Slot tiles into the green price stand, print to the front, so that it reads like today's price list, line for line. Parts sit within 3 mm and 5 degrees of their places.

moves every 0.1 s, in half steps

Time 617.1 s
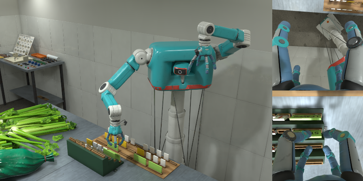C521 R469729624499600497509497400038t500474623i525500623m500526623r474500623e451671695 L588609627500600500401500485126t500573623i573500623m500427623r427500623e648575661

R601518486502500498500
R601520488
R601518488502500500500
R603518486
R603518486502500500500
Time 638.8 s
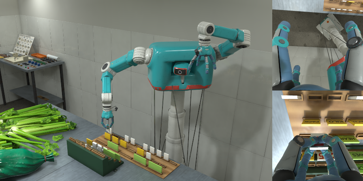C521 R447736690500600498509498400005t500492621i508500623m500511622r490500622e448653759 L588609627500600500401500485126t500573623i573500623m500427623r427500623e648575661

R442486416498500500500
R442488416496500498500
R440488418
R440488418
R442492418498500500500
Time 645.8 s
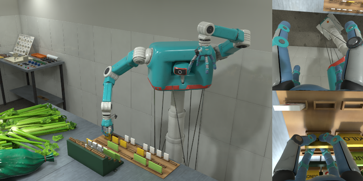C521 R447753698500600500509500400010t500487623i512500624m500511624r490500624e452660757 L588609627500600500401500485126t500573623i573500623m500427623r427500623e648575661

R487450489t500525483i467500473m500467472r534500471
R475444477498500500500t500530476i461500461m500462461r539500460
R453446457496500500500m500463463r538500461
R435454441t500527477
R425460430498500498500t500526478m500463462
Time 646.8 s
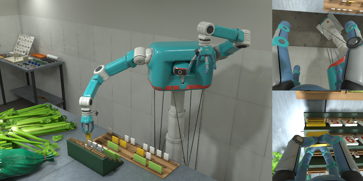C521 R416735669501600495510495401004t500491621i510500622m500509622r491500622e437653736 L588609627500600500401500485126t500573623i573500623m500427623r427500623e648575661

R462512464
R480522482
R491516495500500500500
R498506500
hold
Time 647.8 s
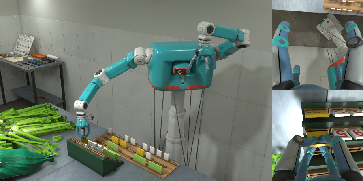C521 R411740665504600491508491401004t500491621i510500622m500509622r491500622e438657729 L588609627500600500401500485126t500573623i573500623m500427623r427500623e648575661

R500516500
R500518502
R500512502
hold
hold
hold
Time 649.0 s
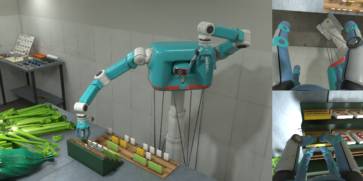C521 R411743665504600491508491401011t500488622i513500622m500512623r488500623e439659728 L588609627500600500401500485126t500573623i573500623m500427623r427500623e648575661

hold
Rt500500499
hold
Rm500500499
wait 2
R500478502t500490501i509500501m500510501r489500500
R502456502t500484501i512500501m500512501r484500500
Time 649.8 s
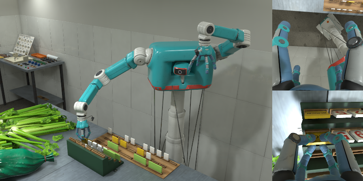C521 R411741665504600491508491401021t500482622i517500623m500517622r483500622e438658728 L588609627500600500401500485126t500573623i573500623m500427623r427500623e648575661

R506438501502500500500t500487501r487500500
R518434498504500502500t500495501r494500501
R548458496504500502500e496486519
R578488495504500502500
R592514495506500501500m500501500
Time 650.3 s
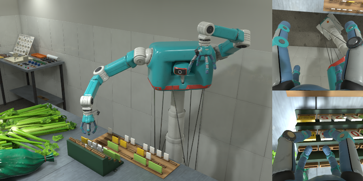C521 R423731664502600495508494401037t500474623i525500623m500525623r474500623e437653733 L588609627500600500401500485126t500573623i573500623m500427623r427500623e648575661

R592524493506500501500
R592530493504500502500
R592530493504500502500
R584526494504500502500
R574522494504500502500
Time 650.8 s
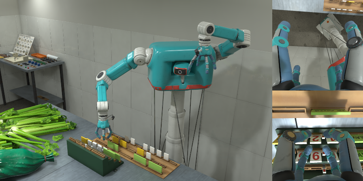C521 R447739662500600499508499400038t500474623i525500623m500525623r474500623e441661731 L588609627500600500401500485126t500573623i573500623m500427623r427500623e648575661

R560518497
R544514497
R524506499
hold
hold
hold
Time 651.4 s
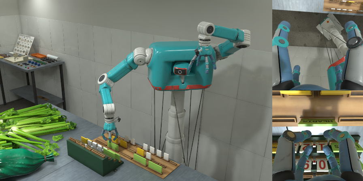C521 R455742661500600500508500400038t500474623i525500623m500525623r474500623e444666729 L588609627500600500401500485126t500573623i573500623m500427623r427500623e648575661

R510524515t500504500i494500500m500496500r505500500
R519548528500498500500
R519552526t500504500i494500500m500495500r506500500
R510542513t500504500i494500499m500495500r506500499
R502532504t500504500i494500500m500495500r506500500
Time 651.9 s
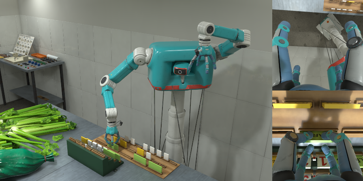C521 R458751666500600500509500400030t500478623i520500623m500521623r479500623e448670731 L588609627500600500401500485126t500573623i573500623m500427623r427500623e648575661

R502522502t500504500i495500500m500495500r505500500
R500512502t500504500i495500500m500495500r505500500
Rt500504500i494500500m500495500r505500500
Rt500504500i494500500m500495500r505500500
Rt500504500i494500500m500495500r505500500
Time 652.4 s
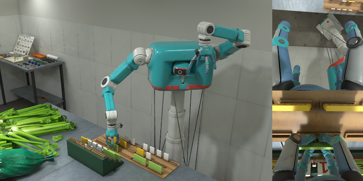C521 R458756666500600500510500400016t500484623i512500624m500514623r486500623e449671731 L588609627500600500401500485126t500573623i573500623m500427623r427500623e648575661

Rt500504500i499500499m500495499r502500499
R500496500t500504500m500500499r501500499
R500482500
R500466500t500511493i479500488m500481489r520500489
R497448494t500521484i464500472m500466474r535500473
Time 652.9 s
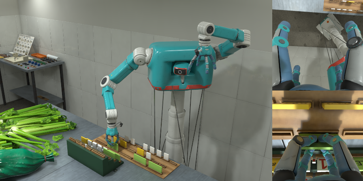C521 R458752666500600500509500400009t500490623i510500623m500512622r489500623e448670731 L588609627500600500401500485126t500573623i573500623m500427623r427500623e648575661

R496436482498500500500t500528475i459500458m500459460r541500458
R491432459t500527478r539500460
R489434437498498498500t500526478r539500460e485492457
R485440421t500525479i460500459m500461461
R484446415498500500500
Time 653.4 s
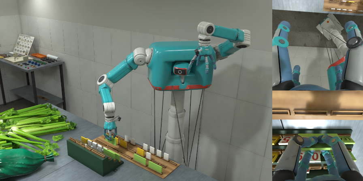C521 R456736653501600498510498401005t500492621i509500623m500510622r491500622e444666723 L588609627500600500401500485126t500573623i573500623m500427623r427500623e648575661

R482452413496500500500
R482456412
R482460410498500498500
R483466409
R487484419496500500500
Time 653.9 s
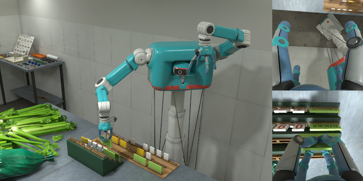C521 R451726631501600496510496401005t500492621i509500623m500510622r491500622e443664702 L588609627500600500401500485126t500573623i573500623m500427623r427500623e648575661

R486500431496500500500
R491518459
R496526482
R500518498
R500504500
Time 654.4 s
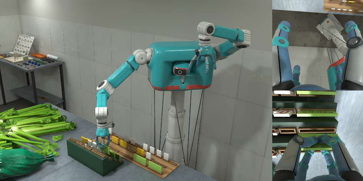C521 R449730618501600495510495401005t500492621i509500623m500510622r491500622e447665692 L588609626500600500401500485126t500573623i573500623m500427623r427500623e648575661

hold
hold
R500510502500498500500
R500524502502496500500
R500524500
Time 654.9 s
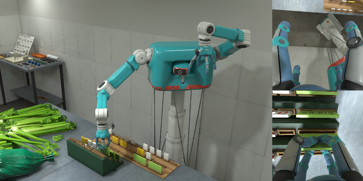C521 R449733618501600495511495401005t500492621i509500623m500510622r491500622e448666692 L588609627500600500401500485126t500573623i573500623m500427623r427500623e648575661

R498518500i460501459m500461460r539501460
R498518502i460501459r539501460
R500518502i460501459r539501460
R500510502i460502459r539502460
Ri460502459r539502460
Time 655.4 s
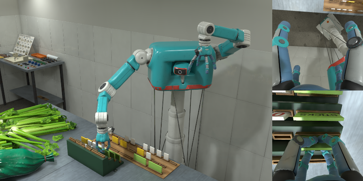C521 R449737618501600495512495401005t500492621i509500623m500510622r491500622e450668691 L588609627500600500401500485126t500573623i573500623m500427623r427500623e648575661

Ri460502459r539502460
Rt500525480i460502459r539502460
Rt500520486i466502472m500467472r533502472
Rt500507496i487501493m500487493r513501493
Rt500499500i501500500m500501500r499500500
Rt500498500i502500500m500502500r498500500
Rt500498500i503500500m500503500r498500500
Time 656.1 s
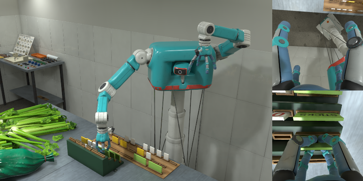C521 R449737618501600495512495401010t500489622i510500623m500512623r488500623e450668691 L588609627500600500401500485126t500573623i573500623m500427623r427500623e648575661

Rt500499499
Rt500499499
Rr500500499
Rr500500499
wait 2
R500474502t500490501i511500500m500509500r489500500
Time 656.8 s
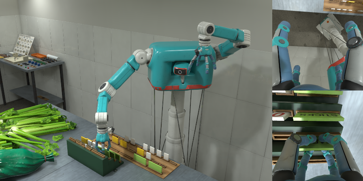C521 R449737618501600496512495401014t500487621i513500623m500515623r486500622e450668691 L588609626500600500401500485126t500573623i573500623m500427623r427500623e648575661

R500448502t500484502i513500500m500511500r486500500
R498428504t500488502r489500501
R500422514t500495501
R499442546502502500500
R497472581t500501500
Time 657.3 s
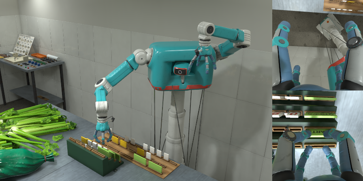C521 R449721624501600496511496401038t500474623i525500623m500525623r475500623e444663696 L588609626500600500401500485126t500573623i573500623m500427623r427500623e648575661

R496500601i501500500
R494516607502500500500
R494524607
R496526605
R496526607502502502500e503492598
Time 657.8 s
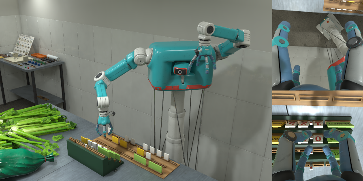C521 R448726650501600497511497401037t500474623i526500623m500525623r474500623e439660722 L588609627500600500401500485126t500573623i573500623m500427623r427500623e648575661

R494526609
R496526609
R496526607502500500500
R496526607
R494526607502502502500
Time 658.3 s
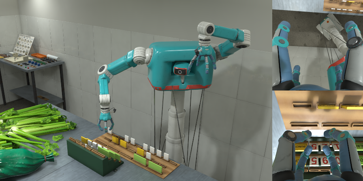C521 R447734682501600499510499400037t500474623i526500623m500525623r474500623e442655747 L588609627500600500401500485126t500573623i573500623m500427623r427500623e648575661

R494526607
R496524605
R497522599502500500500
R496520587
R496516569
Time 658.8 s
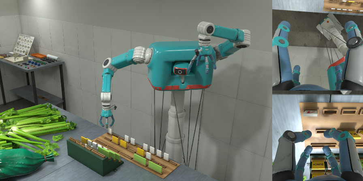C521 R446740708500600500509500400037t500474623i526500623m500525623r474500623e449646766 L588609627500600500401500485126t500573623i573500623m500427623r427500623e648575661

R498512553
R499506530
hold
hold
hold
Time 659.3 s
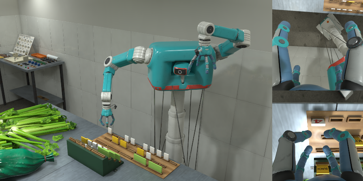C521 R446742713500600500509500400037t500474623i526500623m500525623r474500623e452644770 L588609627500600500401500485126t500573623i573500623m500427623r427500623e648575661

hold
R512522515t500504500i496500500m500496500r504500500
R523546528t500505500i495500500r505500500
R521550526500502500500i495500500m500496500r505500500
R512542513t500505500i495500500m500495500r505500500
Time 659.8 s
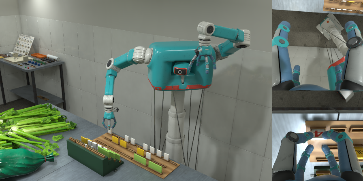C521 R450750717500600500508500400029t500479623i521500623m500521623r479500623e455648771 L588609627500600500401500485126t500573623i573500623m500427623r427500623e648575661

R504532504t500505500i495500500r505500500
R502524502t500505500i495500500m500495500r506500500
R500512500t500505500i494500500m500495500r506500500
Rt500505500i494500500m500495500r506500500
Rt500505500i494500500m500495500r506500500
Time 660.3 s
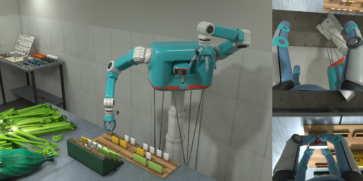C521 R450755717500600500508500400014t500487623i514500624m500515623r487500624e457652770 L588609627500600500401500485126t500573623i573500623m500427623r427500623e648575661

Rt500505500i494500500m500495500r506500500
Rt500500499i494500499m500495500r501500499
R500496502t500501499i497500498m500498499r504500498
R500484502t500514492i480500487m500481488r521500487
R498466498t500525483i467500472m500467473r535500472
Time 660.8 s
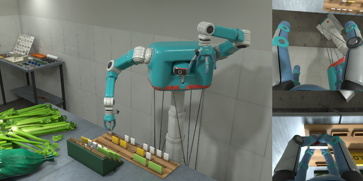C521 R450754717500600500508500400008t500489623i510500623m500511623r490500623e457651770 L588609627500600500401500485126t500573623i573500623m500427623r427500623e648575661

R496452486t500530475i461500459m500461461r540500459e493480509
R495446470498498500500i462500460
R492450445t500527476
R485456421498500500500t500527477
R483464407498500498500
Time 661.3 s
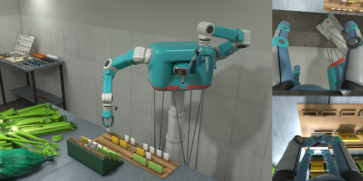C521 R447741703500600499509499400005t500492621i509500622m500510622r491500623e451648767 L588609627500600500401500485126t500573623i573500623m500427623r427500623e648575661

R483470405
R483474405
R483476405498500500500
R483474405
R483474405498500498500
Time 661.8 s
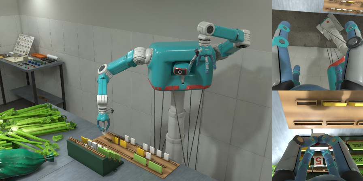C521 R442734677500600497509497400005t500492621i509500622m500510622r491500623e442654748 L588609627500600500401500485126t500573623i573500623m500427623r427500623e648575661

R483474403
R483476405498498500500
R483476405496498500500
R483474405
R483474405
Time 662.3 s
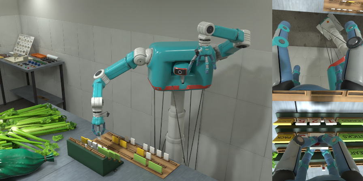C521 R437728651501600495510495401005t500492621i509500622m500510622r491500623e438658727 L588609627500600500401500485126t500573623i573500623m500427623r427500623e648575661

R483478407498500500500
R484484415
R486488427498500498500
R490500449
R495510470498500500500
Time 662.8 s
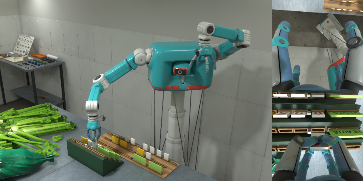C521 R434727632502600495510494401005t500492621i509500622m500510622r491500623e439659707 L588609626500600500401500485126t500573623i573500623m500427623r427500623e648575661

R499510488
hold
hold
Rt500526478
R498500502
R498518502502498502500
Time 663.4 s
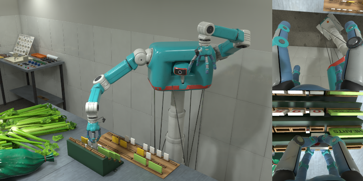C521 R433728631501600494510494401005t500492621i509500622m500510622r491500623e440660705 L588609627500600500401500485126t500573623i573500623m500427623r427500623e648575661

R500534502504498504500
R500532500504498504500
R500520500
R500516502
R500516502
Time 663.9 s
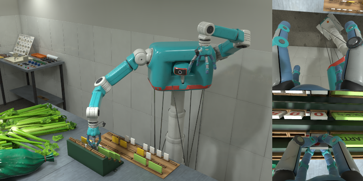C521 R433736631499600497511497401005t500492621i509500622m500510622r491500623e442663702 L588609627500600500401500485126t500573623i573500623m500427623r427500623e648575661

R500512502
hold
hold
Rt500521485i468500472m500468473r533500472
Rt500508496i487500493m500487493r513500493
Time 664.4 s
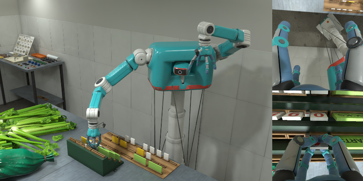C521 R433737631499600497511497401005t500492622i509500622m500510622r491500623e443664702 L588609627500600500401500485126t500573623i573500623m500427623r427500623e648575661

Rt500499500i501500500m500501500r499500500
Rt500498500i502500500m500502500r498500500
R498500502t500497500i503500500m500503500r497500500
Rt500498499
Rr499500499
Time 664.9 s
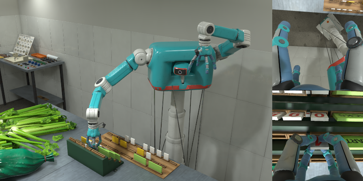C521 R433737631499600497511497401013t500487622i512500623m500514623r487500623e443664702 L588609627500600500401500485126t500573623i573500623m500427623r427500623e648575661

hold
hold
hold
R500476502t500491501i510500500m500509500r490500500
R500452502t500488501i513500500m500511500r488500500
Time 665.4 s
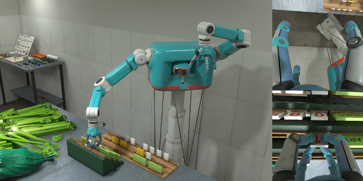C521 R433734631499600497512497401021t500483622i517500623m500517623r483500622e442663703 L588609626500600500401500485126t500573623i573500623m500427623r427500623e648575661

R502432500t500490501
R508426501t500495501r494500501
R535440504502502500500t500498501m500503501e493490509
R565462507
R588490510t500499500
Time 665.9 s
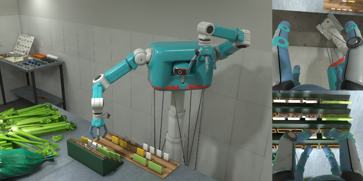C521 R443720632499600497510497401037t500475623i525500623m500525623r475500623e439659705 L588609627500600500401500485126t500573623i573500623m500427623r427500623e648575661

R596512511502500498500
R598522511
R598524509
R600524511
R600522511502502500500
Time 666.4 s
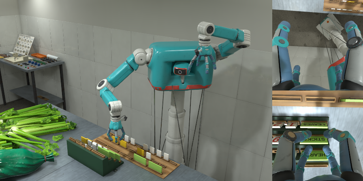C521 R470727634500600498510498401038t500474623i526500623m500526624r475500623e446668704 L588609627500600500401500485126t500573623i573500623m500427623r427500623e648575661

R600522511
R600522509
R600522511
R600522511
R598524511502500498500
